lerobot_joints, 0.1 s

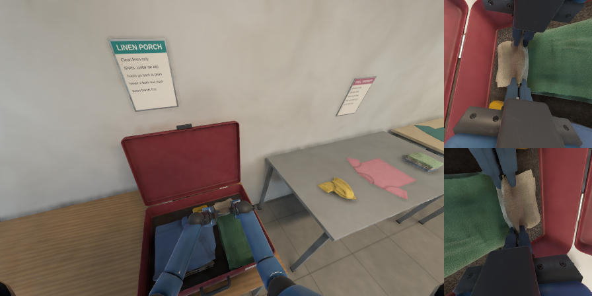R joints -15 13 76 2 -57 -93, 607 -70 59, 49 16 -86, 82 26 52, 8. L joints -14 6 79 22 -47 -82, 576 29 57, 54 -41 -73, -84 -18 -52, 8. Torso joints 736. Base. Head 0 38. Camera 116 0 916, 79 0 -61, 0 -100 0
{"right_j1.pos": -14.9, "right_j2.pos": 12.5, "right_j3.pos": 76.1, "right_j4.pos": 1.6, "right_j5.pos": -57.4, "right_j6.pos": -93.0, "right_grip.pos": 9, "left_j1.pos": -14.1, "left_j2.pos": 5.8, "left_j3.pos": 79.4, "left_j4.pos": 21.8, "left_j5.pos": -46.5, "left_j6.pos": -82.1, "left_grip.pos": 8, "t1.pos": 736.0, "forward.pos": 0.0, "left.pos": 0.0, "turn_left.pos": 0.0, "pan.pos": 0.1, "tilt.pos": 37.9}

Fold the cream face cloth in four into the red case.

{"right_j1.pos": -15.1, "right_j2.pos": 15.9, "right_j3.pos": 71.7, "right_j4.pos": 1.3, "right_j5.pos": -59.6, "right_j6.pos": -92.7, "right_grip.pos": 5, "left_j1.pos": -12.6, "left_j2.pos": 8.5, "left_j3.pos": 76.0, "left_j4.pos": 24.0, "left_j5.pos": -49.1, "left_j6.pos": -83.0, "left_grip.pos": 5, "t1.pos": 736.0, "forward.pos": 0.0, "left.pos": 0.1, "turn_left.pos": 0.0, "pan.pos": 0.0, "tilt.pos": 37.9}
